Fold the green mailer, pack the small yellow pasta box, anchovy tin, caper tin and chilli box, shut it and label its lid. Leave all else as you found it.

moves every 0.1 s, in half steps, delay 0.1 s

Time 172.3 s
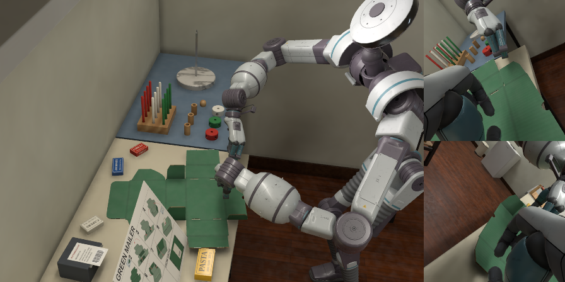C537 R537850681480597486518489402008t524538633i526579635m508554592e591790814 L523843626494599511518512402009t524462633i526421636m508446593e620805539

L447530562496500501500
L460536554
L477556539
L488570522
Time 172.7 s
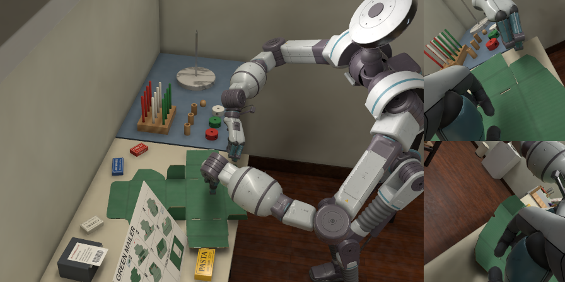C537 R537850682480597485518489402008t524538633i526579635m508554592e591790814 L512850638495599509518510402009t524462633i526421636m508446593e610809550

L496564510
L500542502
L502524500
L502524500
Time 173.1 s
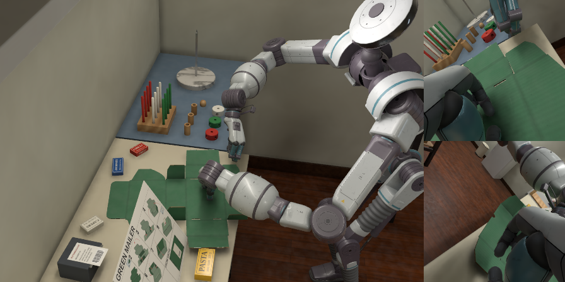C537 R537849681480597485518489402008t524538633i526579635m508554592e591790814 L511859640494599509518510402008t524462632i526421635m508446593e611813552

L502526500t500501501i500501500
Lt500499501i500503500m500500498
Lt501497500i501505499m500501496
Lt500494500i501507498
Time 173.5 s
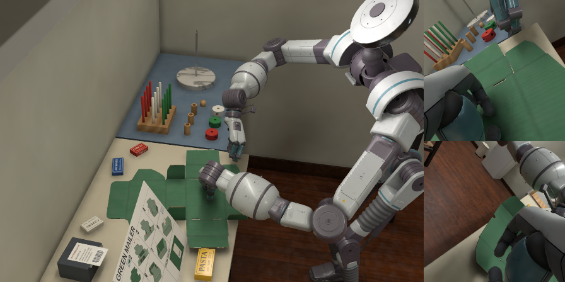C537 R537850681480597485518489402008t524538633i526579635m508554592e591790814 L511860640494599509519510402007t524462631i526422634m508446591e611813552

Lm500500496
Lt500497501i500502500m500500496
R496500501 Li500499501m500500496
R494500501 Lt501501503i500498502m500500496
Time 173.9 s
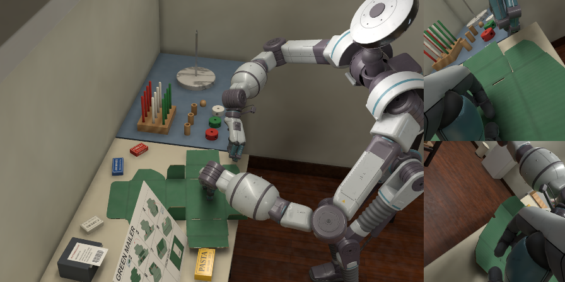C537 R537850681480597485518489402008t524538633i526579635m508554592e591790814 L511860640494599508518509402000t524457629i527427632m509446586e611813552

Lt500502503i499497502m500500496
Lt500503503i499496502m500499497
R498502500 Li499496503m500499500
Lt500504504m500500503
R493502507500500498500 L502518502i499495503m500500505
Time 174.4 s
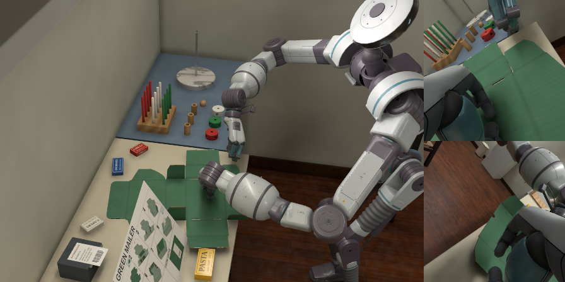C537 R537849682480597485518489402008t524538633i526579635m508554592e591790814 L511860640494599508518509402001t524457629i527427632m509445583e611813552

R487500516501502494500 L502516502m500500505
R480500523502502490500 L501514504
R479502525502500490500 L501514508500498500500m500500503
R479502525502500490500 L500516514
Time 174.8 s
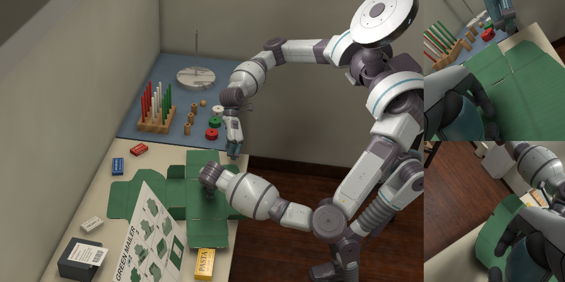C537 R534849685484598486517489402008t524538633i526579635m508554592e591789814 L511860640494599508518509402003t524459630i527425633m509445589e611813552

R479502527502500490500 L498516524500496500500m500500502
R479500527502500490500 L498516534500494500500e494506511
R479502527502502490500 L497518542502492500500t501501502
R479502525502502490500 L496518548502492500500m500500501
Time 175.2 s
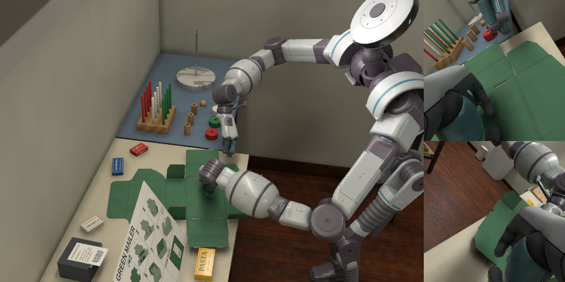C537 R531849690491599487516489402008t524538633i526579635m508554592e590788814 L511860645493600507522509403006t523461631i527423634m509446591e609813554

R479502525502500490500e494490501 L497518554502490498500
R484502520501500492500 L498518548500492500500
R490502512
L502518511t501500502
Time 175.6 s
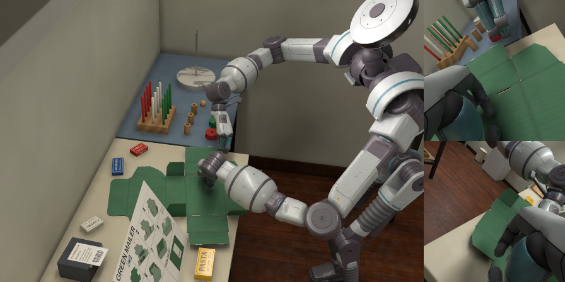C537 R528850695497599488515489402008t524538633i526579635m508554592e590787814 L510860653493600507528509404006t523462631i527423634m509446591e607815558

Li500499501m500500499
Lm500500498
L502518502
R498502500 Lt501499502m500500498
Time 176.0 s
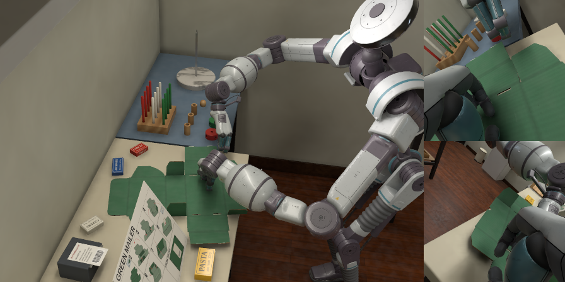C537 R528850695497599488515489402008t524538633i526579635m508554592e590787814 L510860654493600507528509404006t523461631i527423634m509446590e607815558

hold
R498504500
Lm500500499
Li500500501
Lm500500499
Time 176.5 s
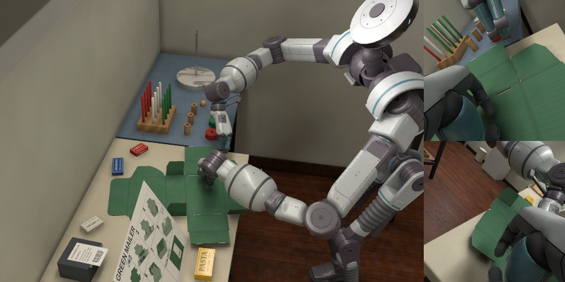C537 R528850695497599488515489402008t524538633i526579635m508554592e590787814 L510860654493599507528509404006t523460631i527423634m509446588e607815558

R501504494500502500500 Lm500500499
R512526466500508500500
R525550439500512500500
R519556450500510500500
R506544477
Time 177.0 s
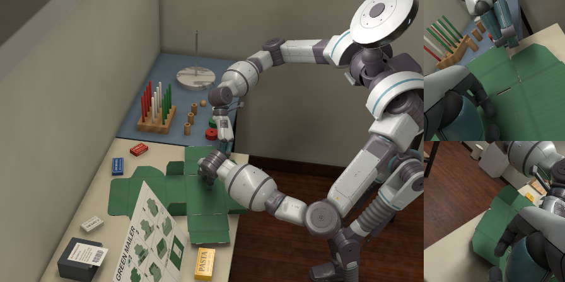C537 R532856687496599489509489401008t524538633i526579635m508554592e589792811 L510860654493599507528509404006t523460631i527423634m509446587e607815558

R499526492 Lt501501502
R500512490 Lm500500501
R500504488
R500500486
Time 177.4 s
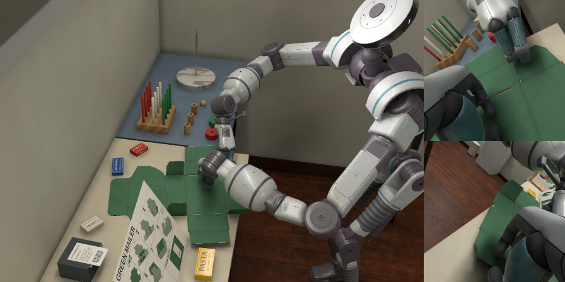C537 R532861685496599489508489401008t524538633i526579635m508554592e588794809 L510860654493599507528509404006t523460631i527423634m509446588e607815558

R498490486 Lm500500501
R498476486
R499464480 Lm500500501
R501460472t501505499e481486491 Li499499501m500500501
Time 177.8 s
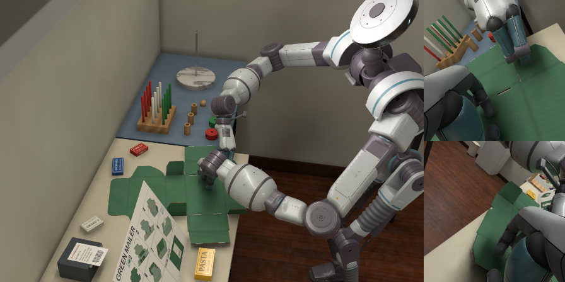C537 R532857683496599489508489401011t524534634i526579635m508554592e587793809 L510860654493599507528509404006t523461631i527423634m509446589e607815558

R502458456496500499500
R505458438492500499500t501506498 Lm500500501
R506474420488500498500t500507498 Lt501501502
R505496410486498498500t501507499 L502518502502500498500m500500501
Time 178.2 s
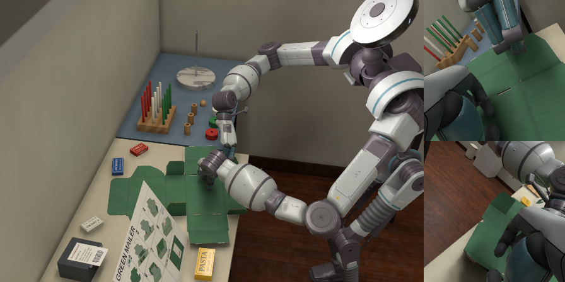C537 R533847673496599485507486401010t524536632i526579635m508554592e582793804 L510860654493599507528509404006t523461631i527423634m509446590e607815558

R504516416484500497500
R504528430486500500500e491538460 Lm500500501
R503542448486500500500t500501500e499536469
R500548465488500500500
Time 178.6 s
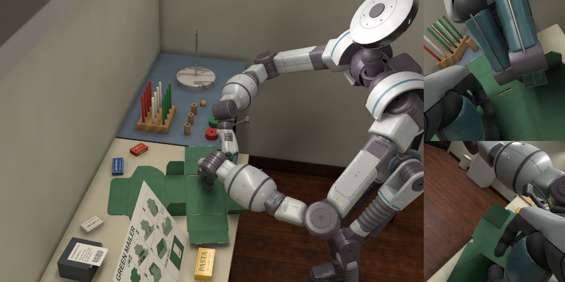C537 R535851656497597476508476403005t525541632i526579635m508554592e579801794 L510860654493599508528509404005t523460631i526423634m509446591e607815558

R499552480492500501500t500499500
R500548490494500501500t499498501
R499534496t499497501
R498520500
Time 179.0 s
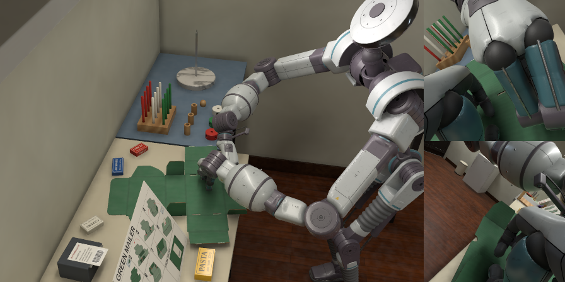C537 R535860652498595470508470405004t524542631i526579635m508554592e581807792 L510860654493599508528509404006t523461631i526423634m509446591e607815558

Rt499495503
Rt500494504
Rt500493504
hold
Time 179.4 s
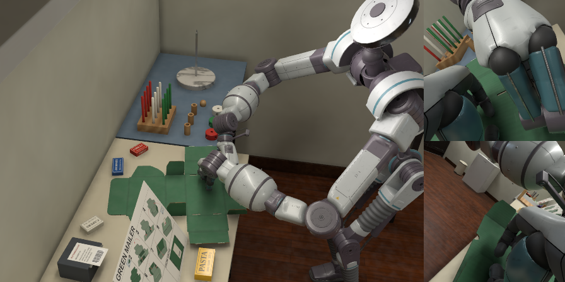C537 R535860652497596471508471405004t524542631i526579635m508554592e581806792 L510860654493599508528509404006t523461631i526423634m509446591e607815558

Rt499492505 L502514500m500500501
Rt499491505 L502496500
Rt499490506 L500476498500502500500
L497454479502510500500
R498518502t499489506 L495444457502520500500i500499500m500500501
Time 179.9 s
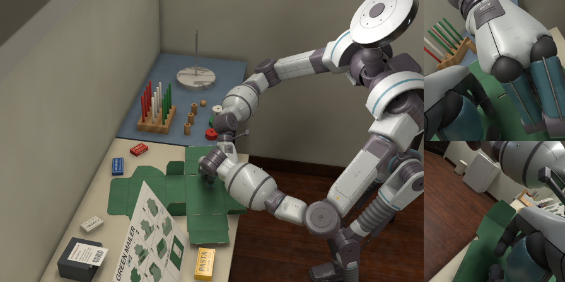C537 R535860652497596471508471405005t525541631i526579635m508554592e581806792 L510855653493599508525509404007t524462633i526422635m509446592e607813557

Rt499489506 L496448430502526498500
R498520502t499488506 L499452415504526499500m500500501
L506456408504516499500e516466454
Rt498488506 L516462407502506498500
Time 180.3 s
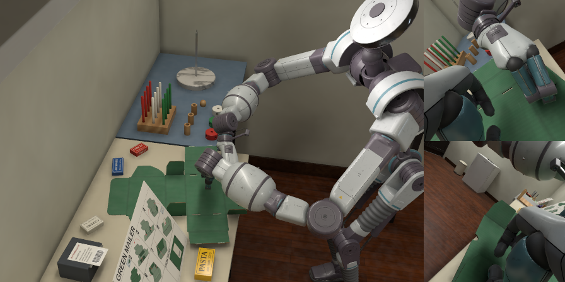C537 R535859651497596471508471405006t525540632i526579635m508554592e581806792 L511844637494599511509512401008t524462633i526421635m509446593e608806549

L529466405
Rt498488506 L537470405502500498500
Rt498487506 L544478410
L547488419
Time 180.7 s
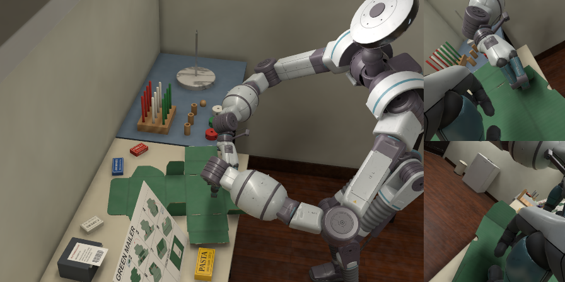C537 R535859651497596471508471405006t525539632i526579635m508554592e581806792 L519837617494599513508513401008t524462633i526421635m509446593e619802537

L557498429e566480446
Rt498487505 L568508437
L566514448
Rt497487504 L555522463
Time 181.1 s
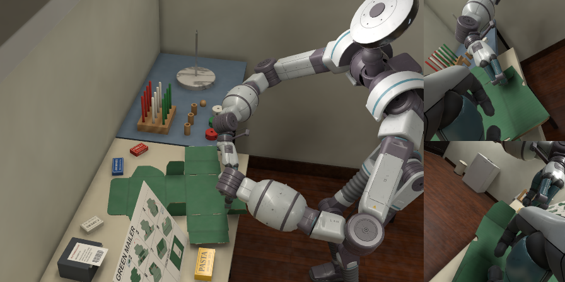C537 R535859651497596471508471405007t524538632i526579635m508554592e581806792 L533837604494599512509513401008t524462633i526421635m509446593e634799526

L531540487
Rt498488503 L509550508
Rt498489503 L495532528504500499500
Rt499490503 L491502541508500499500
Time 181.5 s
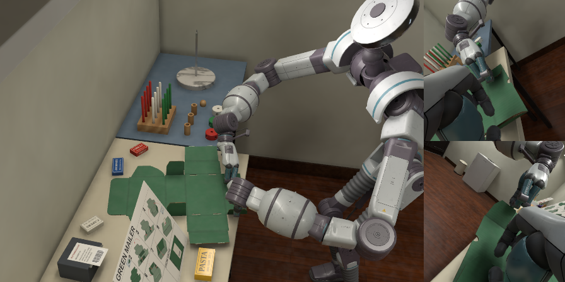C537 R535860651497596471508471404008t524537631i526579635m508554592e581806792 L537845604494599514509514401008t524462633i526421635m509446593e639801526

Rt499490502 L491490561510500500500
L491496578512500500500e478522523
L490516580514500500500t500501500e481530527
Rt499489502 L492532572514500502500e489536529
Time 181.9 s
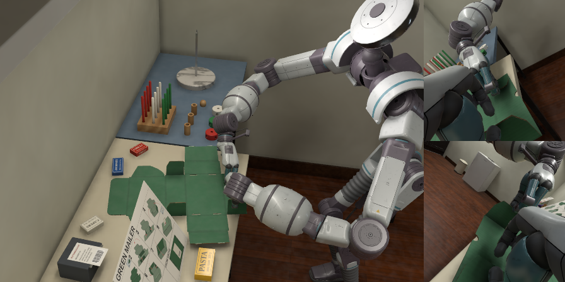C537 R535860651497596472508472404009t524537630i526579635m508554592e580806791 L535844619494597522509522403008t524462633i526421635m509446593e635806530

Rt499489503 L495546554514500502500
L496548536512500502500
Rt499490504 L497552520508500499500
Rt499492502 L498548512506500499500
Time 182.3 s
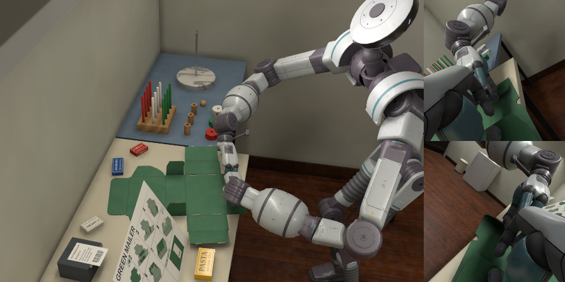C537 R535860651497596472508472404010t524535631i526576635m508554592e580806792 L534853627493595530508531405008t524463633i526422635m509446593e635813535

Rt499490504 L501540508i500499501
Rt500492502i499505501 L501526506
Rt500489504i499506502 L501518506i500499501
Rt501492503i499508502 Lt501500501
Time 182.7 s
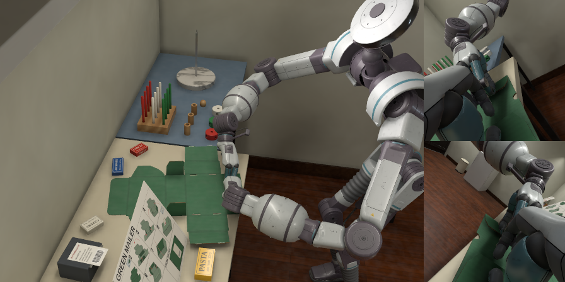C537 R535860652496596472508473404009t523534630i527574635m508554592e580806792 L534856628493594534509534406008t524462632i526421636m509446593e636816537

Rt501490504
Rt501492502i498509501
Rt501490504i498509501
Rt501492503i498509501 Li500499500
Rt501490504i498509501
Rt502492503i498509501 Li500499499
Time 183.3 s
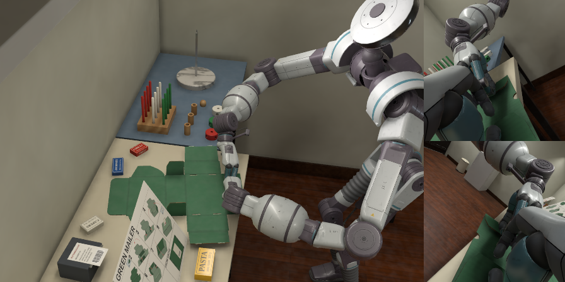C537 R535860652496596473509473404010t523535630i526577635m508554592e580806792 L534856627493594534509535407007t524462633i526421635m509446593e636816537

Rt501490504i498509501
Rt502492503i498509501 Lt500501502
Ri498509501 Li500499500
Rt502490504
Lt500502501
Li500499501
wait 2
Rt502489504 Lt500503501
Rt503489504
hold
Rt503491503
Rt503489504
Rt503491503 L501516508
Rt503489504
Lt500503501
hold
Rt504491502
Rt503489504
Rt503491503
Rt503489504
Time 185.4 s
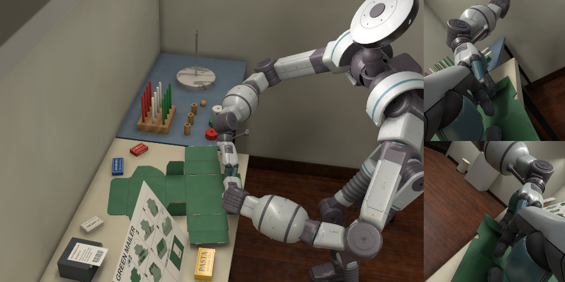C537 R534860652496596473509473404011t525535630i526579635m508554592e580806792 L534856627493593535509535407008t524462633i526421635m509446593e636816537

Rt503491503 Li500499500
Rt503489504i498509501
Rt503491503
Rt503489504
Rt503492502i498508501
R499514496t503490504 L501514506
R500494502495504495500t503492503 L502492502490502500500
R500468510497504495500t502490504 L503466492487502502500
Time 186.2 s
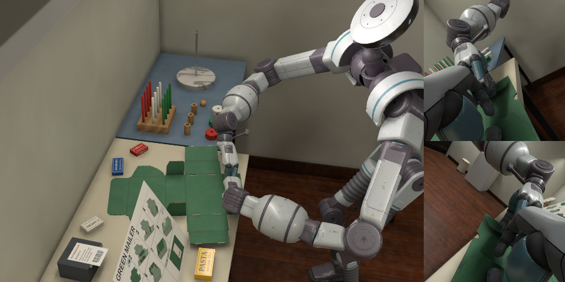C537 R535860652496596473509473404012t525534631i526580636m508554592e581806792 L534856627494594535509535407009t524463633i526421635m509446593e636816537

R497450528500504498500t502494502i499505501 L504450476486502502500
R498446544506502499500t499495502i499501501e502456535 L506448456486500500500t500499500e498452467
R498462557510500500500t497507500i501494499e504456537 L506462444486500500500i500501500
R498476557512500500500t497510500i501493498e506462534 L502478441484500499500t500498499
